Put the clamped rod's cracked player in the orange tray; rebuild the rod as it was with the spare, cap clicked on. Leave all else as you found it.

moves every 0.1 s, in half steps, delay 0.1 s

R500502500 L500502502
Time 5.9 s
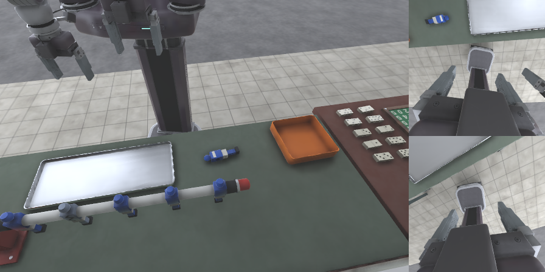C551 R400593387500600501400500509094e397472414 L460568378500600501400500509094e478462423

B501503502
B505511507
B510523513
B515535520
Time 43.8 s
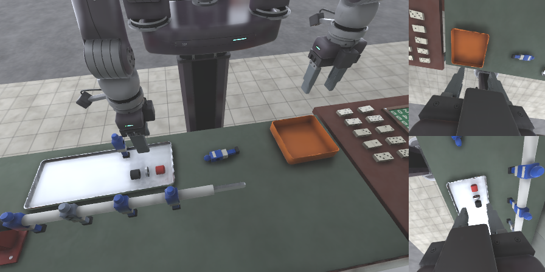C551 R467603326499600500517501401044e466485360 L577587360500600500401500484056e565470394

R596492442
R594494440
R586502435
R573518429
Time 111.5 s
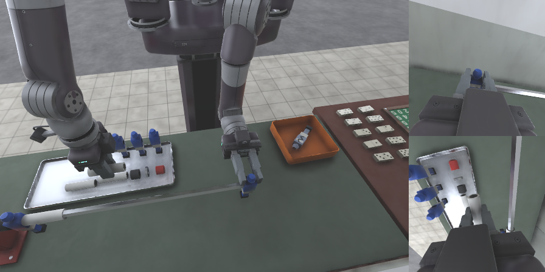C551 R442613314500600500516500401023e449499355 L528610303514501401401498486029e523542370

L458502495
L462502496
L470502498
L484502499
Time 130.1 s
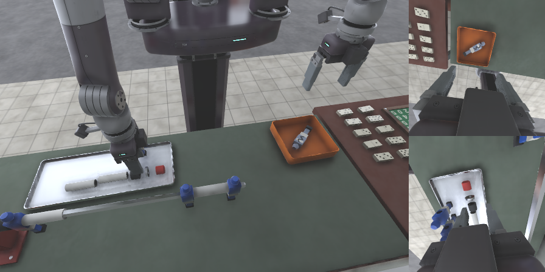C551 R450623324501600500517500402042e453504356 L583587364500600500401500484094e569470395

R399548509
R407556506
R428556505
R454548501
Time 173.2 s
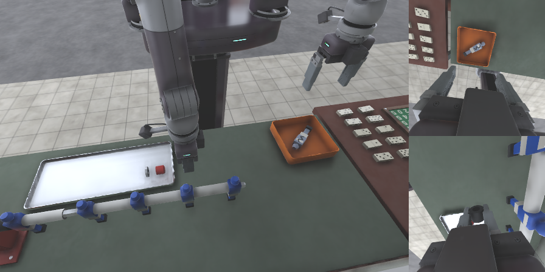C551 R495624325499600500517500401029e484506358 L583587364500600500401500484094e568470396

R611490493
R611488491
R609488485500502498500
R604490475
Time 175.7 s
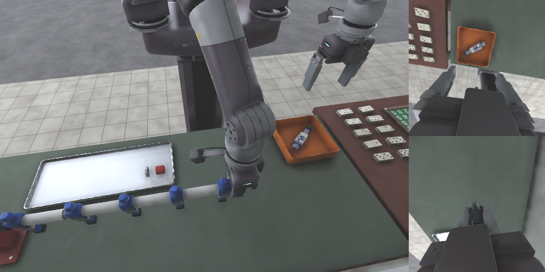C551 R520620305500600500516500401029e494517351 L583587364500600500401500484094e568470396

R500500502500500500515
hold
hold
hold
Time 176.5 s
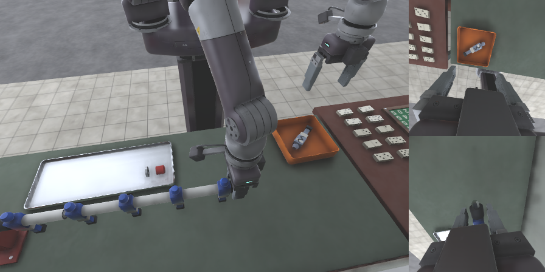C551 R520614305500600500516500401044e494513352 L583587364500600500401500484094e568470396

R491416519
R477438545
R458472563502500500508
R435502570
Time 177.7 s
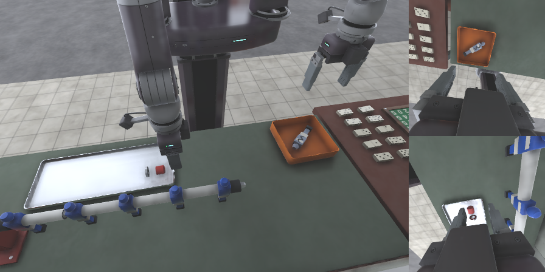C551 R476619327500600500517500401052e470500360 L583587364500600500401500484094e569470395

R403558520
R411566516500498502500
R429564511
R455552507
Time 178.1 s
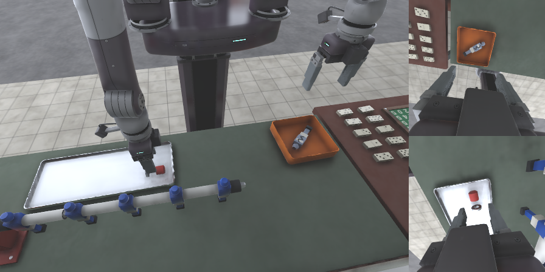C551 R459631330501600501518501402052e459509355 L583587364500600500401500484094e569470396

R478534501
R492516499
hold
hold
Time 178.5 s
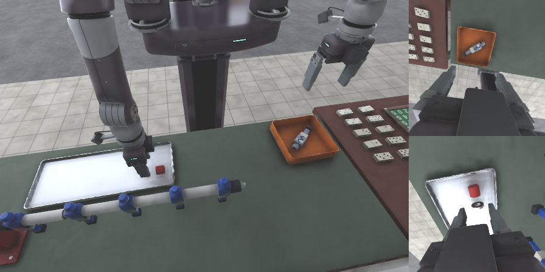C551 R456635330500600500518500402052e457512354 L583587364500600500401500484094e569470395

hold
hold
R500510500500500500494
R500520500
R500536500
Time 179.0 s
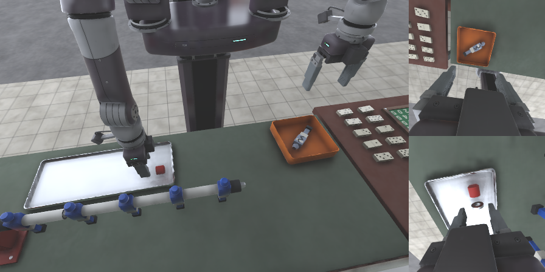C551 R456636330500600500518500402046e457514353 L583587364500600500401500484094e569470395

R500544498
R500540500
R500528500
R500514500
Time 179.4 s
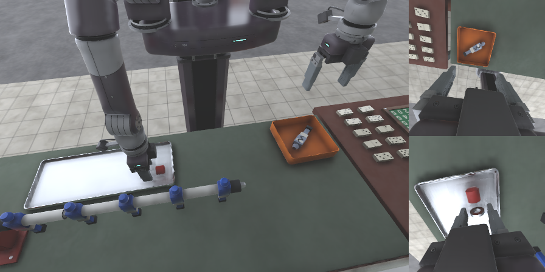C551 R456643330500600501518501402046e457520351 L583587364500600500401500484094e569470395

hold
hold
R500500502498500500481
hold
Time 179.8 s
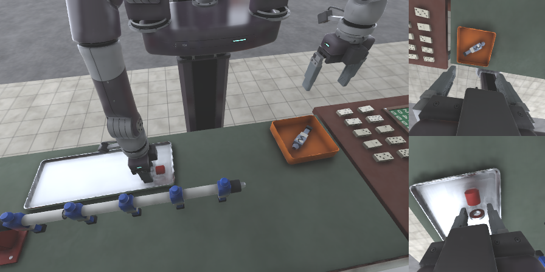C551 R456645330500600500518500402046e457521351 L583587364500600500401500484094e569470395

hold
hold
R500502502500500500494
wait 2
R502486500
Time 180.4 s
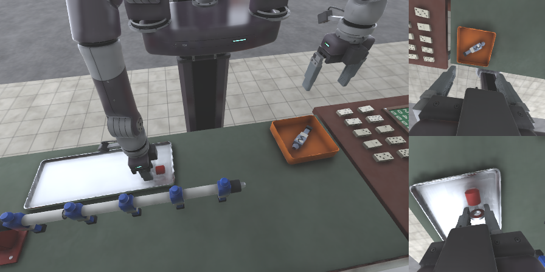C551 R456645330500600500518500402033e457521351 L583587364500600500401500484094e569470395

R508466501
R520438501
R536422502
R564430496
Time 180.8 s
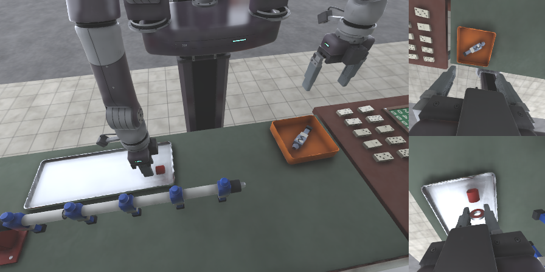C551 R460634330500600499518499402033e460511355 L583587364500600500401500484094e569470395

R591452492
R605472489502502498500
R611482489
R613488487
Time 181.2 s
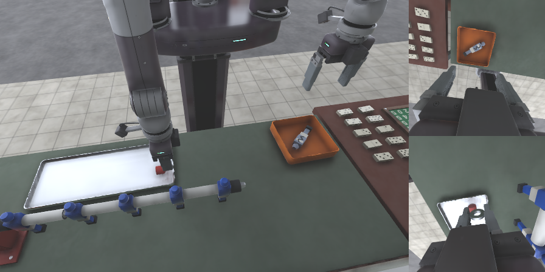C551 R480626328499600500517500401033e473505357 L583587364500600500401500484094e569470395

R613488489
R613488489
R613488489
R613488487
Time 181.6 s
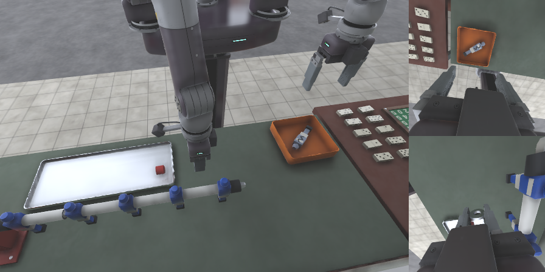C551 R502623325499600500517500401033e487507359 L583587364500600500401500484094e569470395

R611488487
R609488483500502498500
R604488473
R584490447
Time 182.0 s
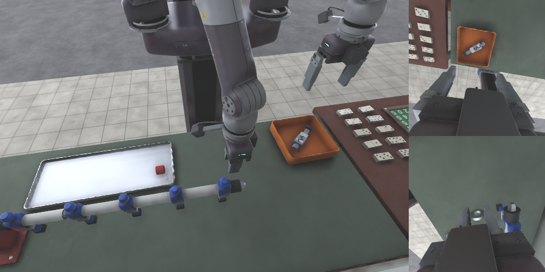C551 R525620321499600500516500401033e498511359 L583587364500600500401500484094e568470395

R557494428
R529498432
R509500450
R502502474
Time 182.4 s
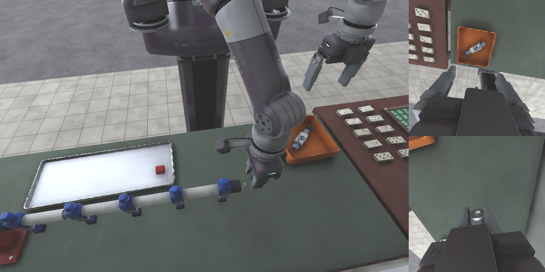C551 R533620308499600501516501401033e501520354 L583587364500600500401500484094e569470395

hold
hold
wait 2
R492500499
R486498497
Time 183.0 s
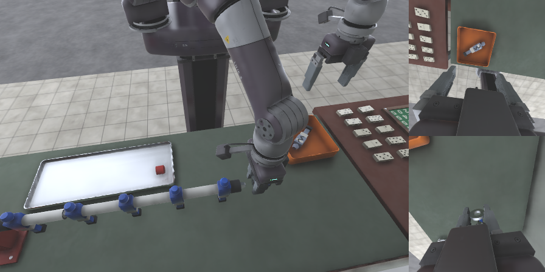C551 R533620307500600500516500401033e501521353 L583587364500600500401500484094e569470395

R478498497
R474500496
R472502498
R474500498
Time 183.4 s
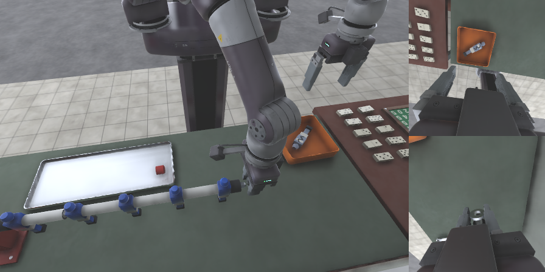C551 R529619306500600500516500401033e499519353 L583587364500600500401500484094e569470395

R472500498
R472500496
R482500499
R492500499
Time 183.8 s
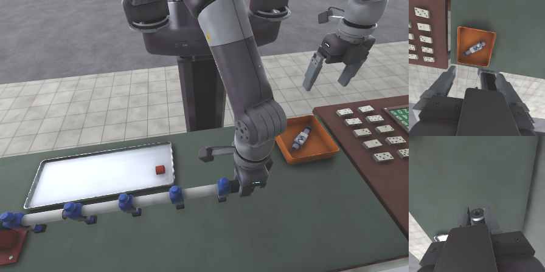C551 R523619305500600500516500401033e496518352 L583587364500600500401500484094e569470395

hold
hold
hold
R498500502500500500515
hold
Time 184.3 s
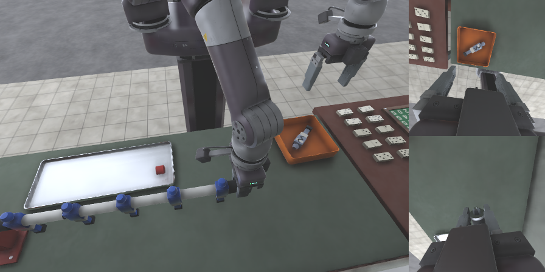C551 R523619305500600500516500401033e496518352 L583587364500600500401500484094e569470395

hold
R500502502
R500494502
R500478502
R498452502
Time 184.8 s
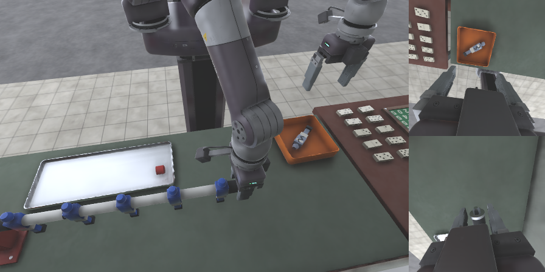C551 R523619305500600500516500401047e496517352 L583587364500600500401500484094e569470395

R498426504
R493420516
R482434537
R464464556
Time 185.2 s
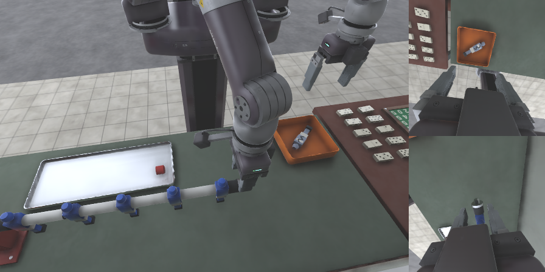C551 R522604307500600500516500401047e493504357 L583587364500600500401500484094e569470395

R445496569
R427524567500498500500
R416542553
R411552538
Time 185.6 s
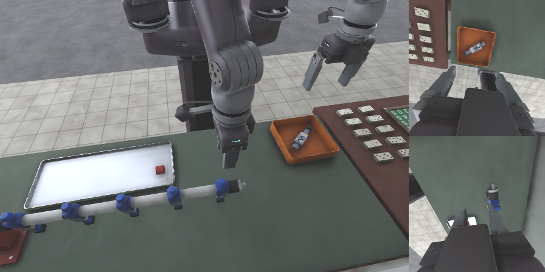C551 R510604320500600499517499401047e486496363 L583587364500600500401500484094e569470395

R410556528
R410558526
R410558526
R408558526
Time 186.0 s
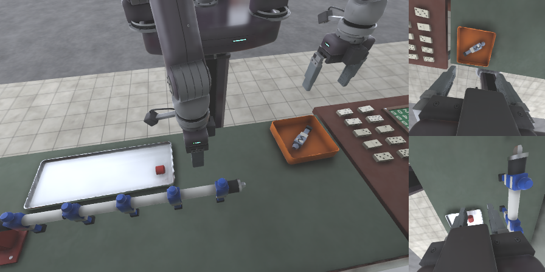C551 R491615326501600500517500401047e477499360 L583587364500600500401500484094e569470395

R408558524500498502500
R414562522
R423568517
R439564510
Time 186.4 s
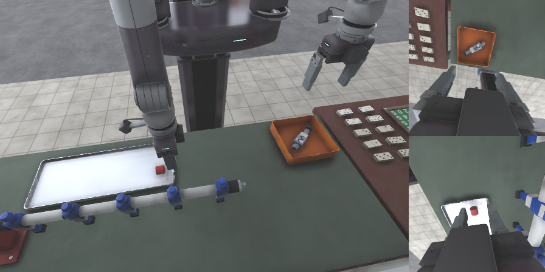C551 R473628330501600500518500402047e468507356 L583587364500600500401500484094e569470396

R462552506
R482532501e490532501 Le500500498
hold
R498504502
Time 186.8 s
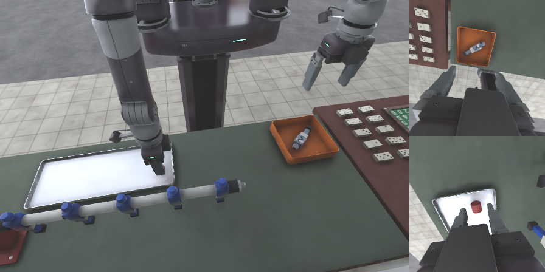C551 R466637331500600500518500402047e464513355 L583587364500600500401500484094e569469395

hold
R500502500
hold
hold
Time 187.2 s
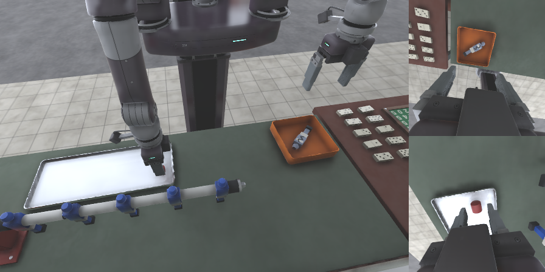C551 R466637331500600500518500402047e464513355 L583587364500600500401500484094e569470395

hold
R500518502500500500493
R500536504
R502546504
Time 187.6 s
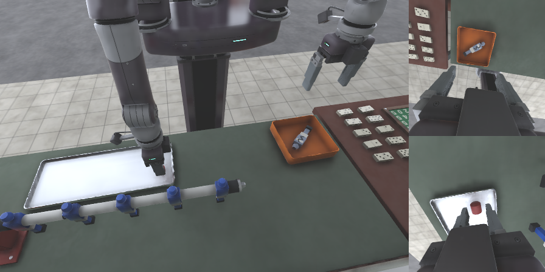C551 R466640332500600500518500402040e464516354 L583587364500600500401500484094e569470395

R502544502
R502528502
hold
hold
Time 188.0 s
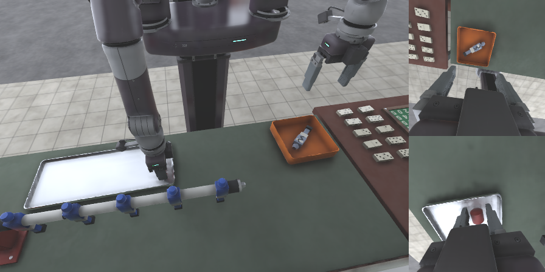C551 R467646332500600500518500402040e465522352 L583587364500600500401500484094e569470395

R500500502500498500460
hold
hold
hold
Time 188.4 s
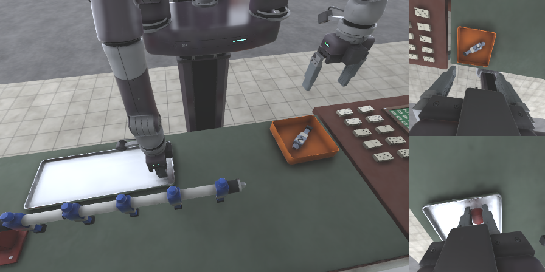C551 R467646332500600500519500402027e465521352 L583587364500600500401500484094e569470395

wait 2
R502484502
R506464502
R520436501
R538420498
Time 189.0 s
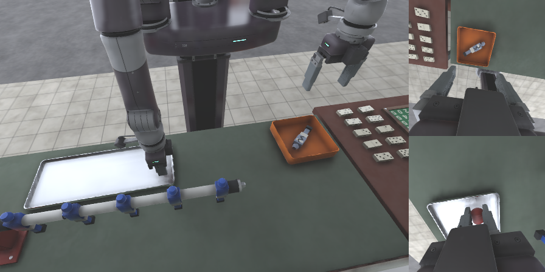C551 R468641332500600500519500402027e465518353 L583587364500600500401500484094e569470395

R569430492
R593452488502502500500
R607470485
R613480483
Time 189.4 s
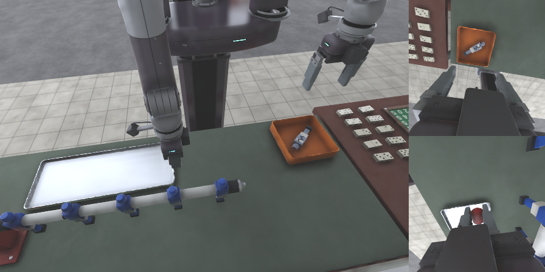C551 R485627330499600500518500402027e477506358 L583587364500600500401500484094e569470395

R615484483
R615484483
R613484483500502496500
R613484481
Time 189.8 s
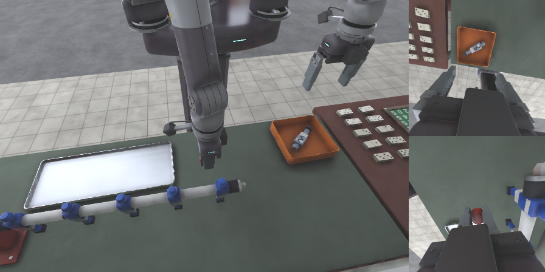C551 R508623326499600500517501402027e490508360 L583587364500600500401500484094e569469395

R614484477
R608484469
R586488445
R561492426
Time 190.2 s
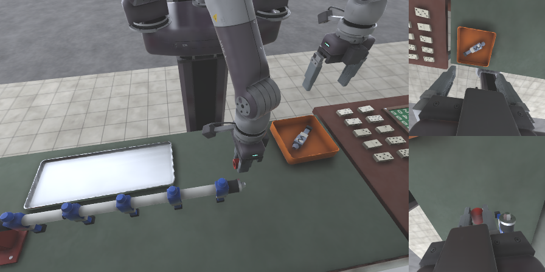C551 R528620321499600501517501401027e498511360 L583587364500600500401500484094e569469395

R531498428498502498500
R511500447
R502502472
hold
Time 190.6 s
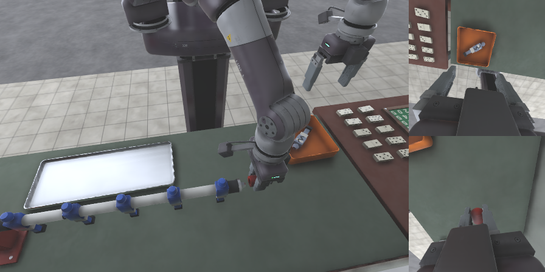C551 R534620308500600500516500401027e502521354 L583587364500600500401500484094e569469395

hold
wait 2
R490498499
R480498499500498500500
R474498498
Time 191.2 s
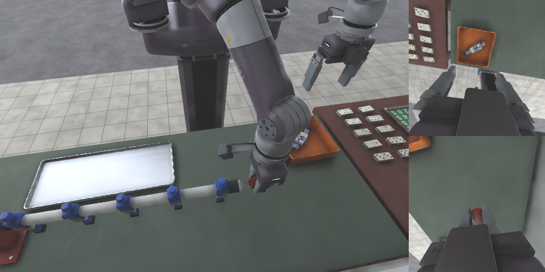C551 R533619307500600500516500401027e501520353 L583587364500600500401500484094e569470395

R474502498
R476500496
R478500499
R484500499
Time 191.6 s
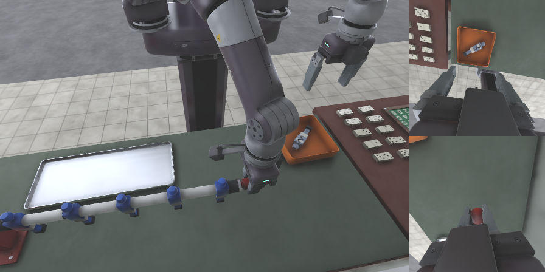C551 R529619307501600500517500401027e499519353 L583587364500600500401500484094e569470395

hold
hold
hold
R494500502
R492500501
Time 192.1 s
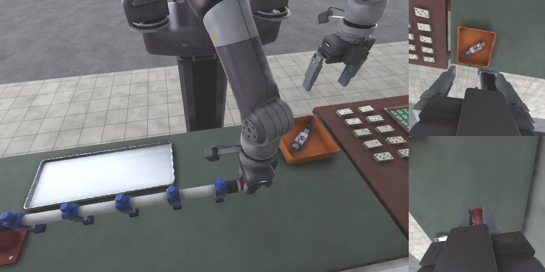C551 R527619306500600500517500401027e498519353 L583587364500600500401500484094e569470395

R488500499
R486500499
R482500499
R480500499
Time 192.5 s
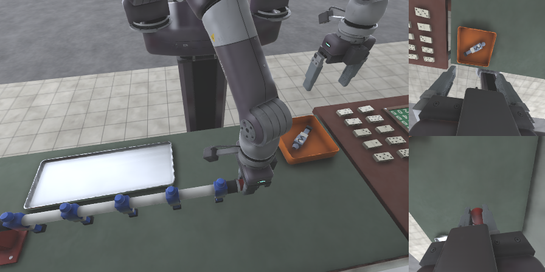C551 R527619306501600500517500401027e497518352 L584587364500600500401500484094e569470395

hold
hold
hold
R488500499
R492500501
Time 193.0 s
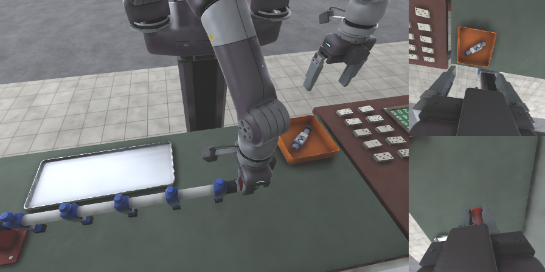C551 R527619306502600500517500401027e497518352 L584587364500600500401500484094e569469395

R498498502
R502498502
R504498502
hold
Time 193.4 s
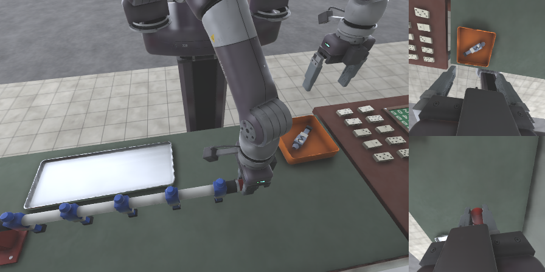C551 R526620306500600500517500401027e497519352 L583587364500600500401500484094e568470395

R502498502
hold
R500500502
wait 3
R500500502500500500500
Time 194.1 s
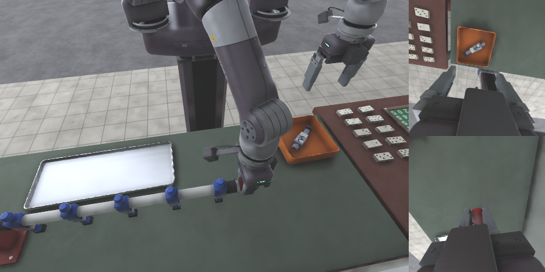C551 R526620306500600500517500401027e498519352 L583587364500600500401500484094e569470395

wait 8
R500500502500500500515
hold
hold
R498502502
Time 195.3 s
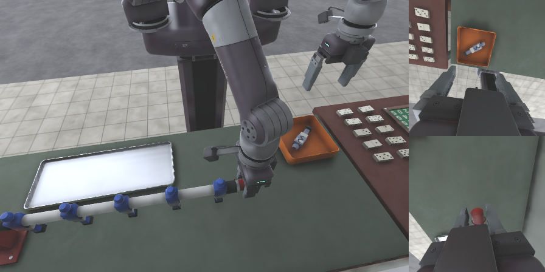C551 R527619306500600500517500401042e498519352 L583587364500600500401500484094e569470395

R498494502
R502478502
R504454504
R501428510
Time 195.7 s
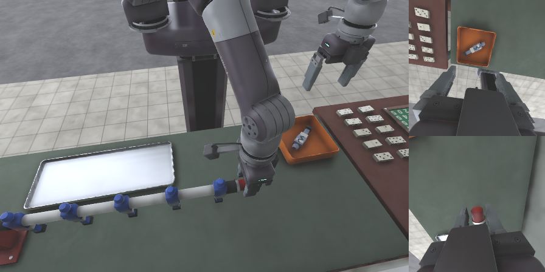C551 R527615306500600500517500401042e497515353 L583587364500600500401500484094e569470395

R494414526500500500540
R491418551500500500540
R487432573500500500538
R486446587
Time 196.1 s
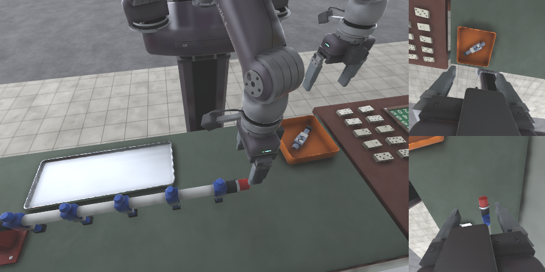C551 R526598315500600499517499401094e494499362 L583587364500600500401500484094e569470395

R487460583
R488476563
R492488538
R497496518
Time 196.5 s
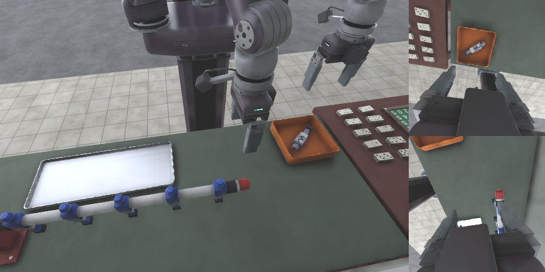C551 R523592328500600499517499401094e491489371 L583587364500600500401500484094e569470395

hold
R500500502502500500500
hold
hold
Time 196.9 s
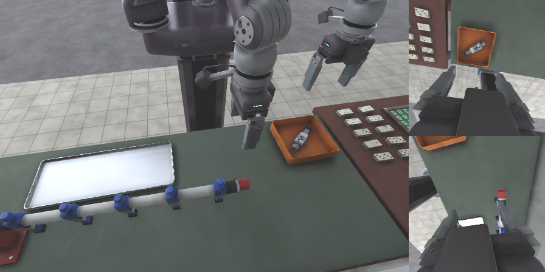C551 R523592328500600500517500401094e491489371 L583587364500600500401500484094e569470395

hold
hold
hold
hold
